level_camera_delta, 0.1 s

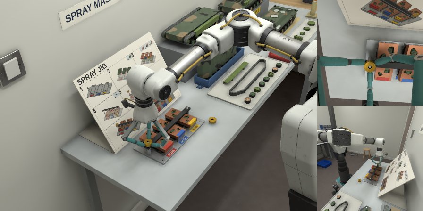R -84 916 939, 0 100 0, 88 0 47, 27, tips 0 -20 167, 17 10 167, -17 10 167. Base. Camera 1745, -3 61 79, 100 5 0

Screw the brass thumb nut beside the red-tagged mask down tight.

R500500500500500500484t500505497i495497497m506497497 B500500500
